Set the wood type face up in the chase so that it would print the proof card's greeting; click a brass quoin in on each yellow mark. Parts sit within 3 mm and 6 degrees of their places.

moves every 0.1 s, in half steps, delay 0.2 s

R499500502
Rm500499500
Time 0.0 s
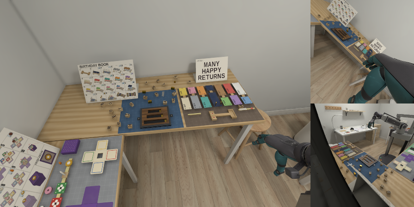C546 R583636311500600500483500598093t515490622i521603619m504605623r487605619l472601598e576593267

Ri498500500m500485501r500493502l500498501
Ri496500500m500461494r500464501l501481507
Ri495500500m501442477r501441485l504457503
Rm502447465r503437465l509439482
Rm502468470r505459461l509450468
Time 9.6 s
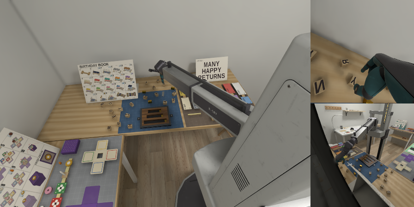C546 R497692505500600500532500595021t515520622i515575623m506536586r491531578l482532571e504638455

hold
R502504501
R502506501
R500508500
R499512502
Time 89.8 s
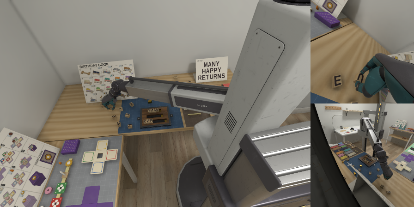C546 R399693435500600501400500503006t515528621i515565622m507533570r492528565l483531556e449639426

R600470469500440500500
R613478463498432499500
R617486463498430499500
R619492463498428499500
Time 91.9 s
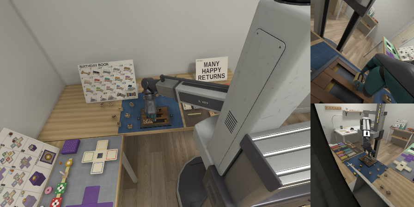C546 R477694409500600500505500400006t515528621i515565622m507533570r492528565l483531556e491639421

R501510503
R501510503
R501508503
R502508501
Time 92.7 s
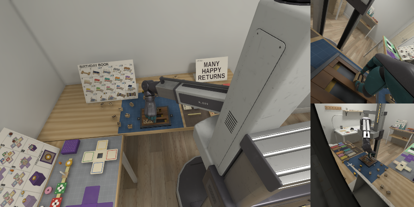C546 R477699408500600499504499400006t515528621i515565622m507533570r492528565l483531556e491642422

R497506501
R495504502
hold
hold
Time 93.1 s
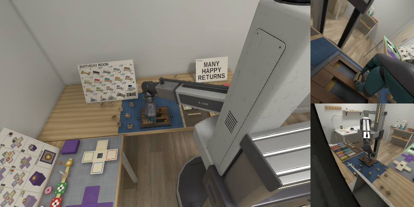C546 R476701409500600499504499400006t515528621i515565622m507533570r492528565l483531556e490644422

hold
Rt501508498i501492498r500500499
Rt500501500i500501500r500500501l499500500
R499498502t500499500r499500500l500500499
Rr500500499l501500500
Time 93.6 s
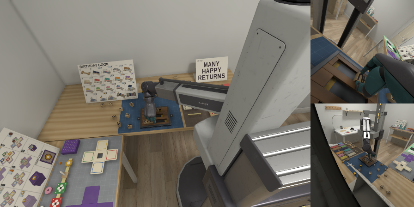C546 R476701409500600499504499400007t515528621i515566622m507533570r492528565l483531556e490644422

Rt500499500i500501500r500500499l501500500
Rt500499500
Rt500497500i500502500
Rt500498500
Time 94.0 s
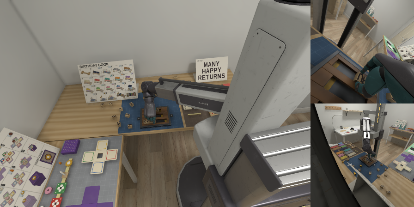C546 R475700409500600499504499400010t515526622i515568623m507533570r492528565l483531556e490644422

Rt500498500m500500503r500500503l500500502
Ri500502500m500500507l500500505
Rt500499500i500503500m499502511r499502507l499501511
Rt500499500m499503508r499501506l499500507
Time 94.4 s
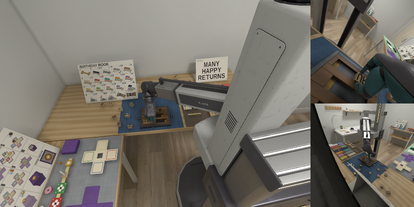C546 R475700409500600499504499400012t515524622i515569623m507533572r492528566l483531557e490644422

Rm499502505r500501505
R502496501m500501503r500501503l500500505
R502492501m500501503r500502504
R501484503m500501503r500501503l500501503
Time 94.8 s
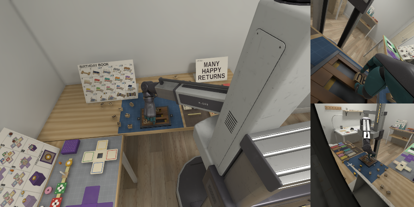C546 R475700408500600499504499400016t515523622i515572623m506535581r492529574l482531565e490644422

R501476504t500497500i499503500m500501503r500501503l500501502
R493468508499506502500m500501503l500501502
R481464512501512504500l500501503
R460464522500524506500i500501500m500501502l500501502
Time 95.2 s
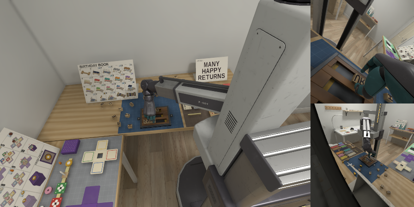C546 R475696409500600499504499400018t515522622i515574623m506536584r492531578l482531568e490641422

R442466533501536509500
R423472545504546514500m500500501
R408480550504556518500
R400488554506562519500
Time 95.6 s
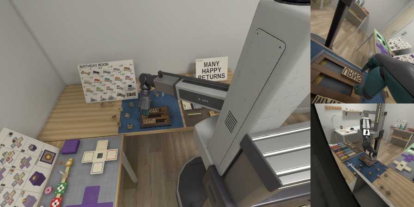C546 R464688414494600501482500402021t515520622i515575623m506537587r492531579l482532571e488634426

R395494556510564519500
R393502556513562517500
R397508553513562517500
R401516552516560516500
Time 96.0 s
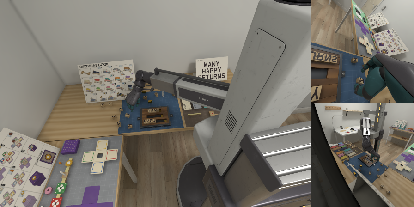C546 R441686426485598512440501420021t515520622i515575623m506536587r492531579l482532571e483632430

R408524546517556512500
R423528539516546510500
R441526528512534508500
R466520518509522505500
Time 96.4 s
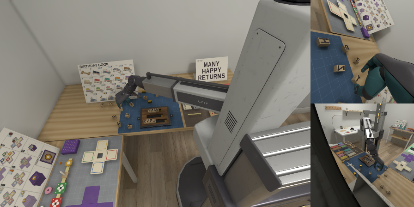C546 R420690437486595528412501453021t515520622i515575623m506536587r492531579l482532571e472636426

R484512509506512502500
R494506504
hold
R502500501
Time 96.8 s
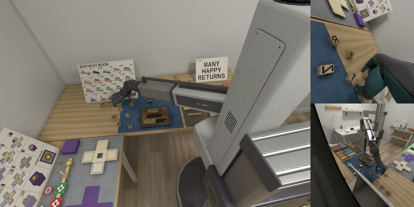C546 R413694441488593535406501466021t515520622i515575623m506536587r492531579l482532571e465641423

hold
hold
R500506500499500502500
R500512500
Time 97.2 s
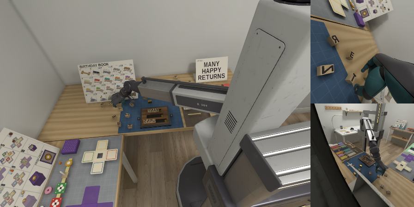C546 R413694441488593535406501466021t515520622i515575623m506536587r492531579l482532571e465641423

R502520501
R502524501t500501500
R502522501t500504500i500497500
R502520501
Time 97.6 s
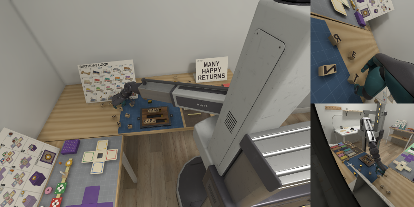C546 R413698441487593535406500466021t515520622i515575623m506536587r492531579l482532571e465644423

R501516503t500504500
R501512503t500503500i500497500
Rt500503500i500497500
Rt500503500
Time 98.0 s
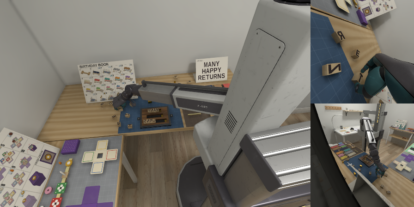C546 R413702441487593535406500466015t515524622i515572623m506536587r492531579l482532571e465648423

Rt500503500i500498500
Rt500503500i500498500
Rt500503500i500498500
Rt500504500i500497500
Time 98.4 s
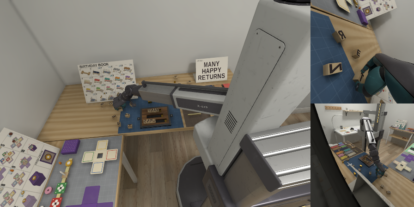C546 R413702441487593535406500466010t515527622i515570623m506536587r492531579l482532571e465648423

Rt500502500i500498500r500500499
Rt501508497i501491498m500499497r500499497l501500498
Rt501515495i502484497m500498496r500499496l501499496
R499494502t502517494i503483496m500498496r500499496l502499496
R502486501500502500500i503483496m500498496r500499496l502499496
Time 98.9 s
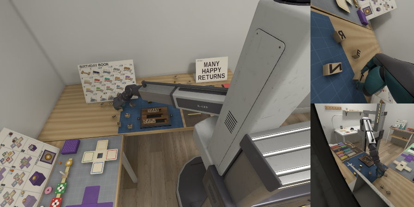C546 R413702441487593535406500466007t515529621i515568623m506536585r492531577l482532569e465648423

R507474498500506500500t502517494m500498496r500499496l502500496
R515464495500510500500m500498496r500499496l501499496
R530454487500522500500m500499496r500499496l501499496
R548450479500538500500m500499496r500499496l500499496
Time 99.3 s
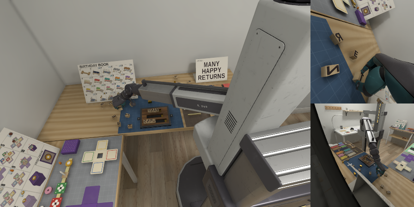C546 R413698440488593536405500469006t515530621i516567623m507533581r492530573l484531564e466646422

R571458468500556500500m500499496r500499496
R586468460501568498500m500499496r500499496l500500498
R594476457501574498500m500499496r500499496l500501498
R596484457501578498500
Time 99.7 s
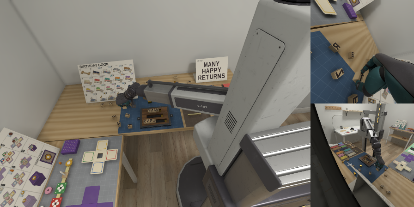C546 R426689434501593537400500503005t515530621i516567623m507532576r492529569l483530559e474637409

R597492458501580498500m500500497r500500497l500501499
R599498459501580498500
R599504459501580496500
R597510458501580496500m500501498r500501498l501500500
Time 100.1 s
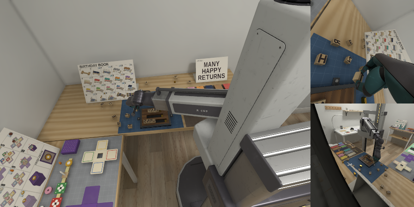C546 R448686424521593530418500558005t515530621i516567623m507532572r492528566l483531557e485633389

R595518459501576496500
R592524462499572496500
R576526470499560497500
R556526479499544497500
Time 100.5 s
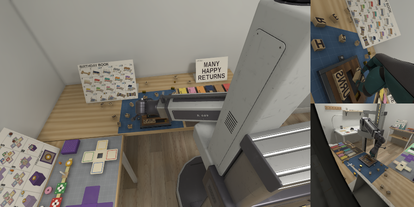C546 R472690413534593512470499596005t515530621i516567623m507533570r492529565l483531557e491636375

R534522487498528495500
R517514493497514497500
hold
R504502501t503517494i501483496r499500498
